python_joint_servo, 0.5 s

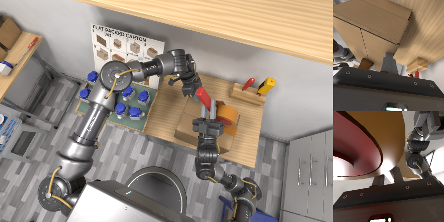R joints 40 20 -71 130 56 -25 -37, 532 -54 406, 79 35 50, -2 84 -55, 22. L joints 103 5 -118 60 -44 51 81, 610 -8 219, -22 -52 -83, 96 3 -27, 0. Torso joints 765. Base. Camera 226 -11 1046, 31 13 -94, 40 -91 1
right.servo_j([0.696, 0.354, -1.235, 2.263, 0.984, -0.432, -0.653])
right.gripper.move(0.022)
left.servo_j([1.801, 0.087, -2.066, 1.056, -0.760, 0.883, 1.406])
left.gripper.move(0.000)
torso.move(0.765)
base.move(0.000, 0.000, 0.000)

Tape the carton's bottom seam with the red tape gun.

right.servo_j([0.721, 0.191, -1.313, 2.122, 0.925, -0.514, -0.854])
right.gripper.move(0.000)
left.servo_j([1.787, 0.074, -2.080, 1.038, -0.759, 0.884, 1.402])
torso.move(0.764)
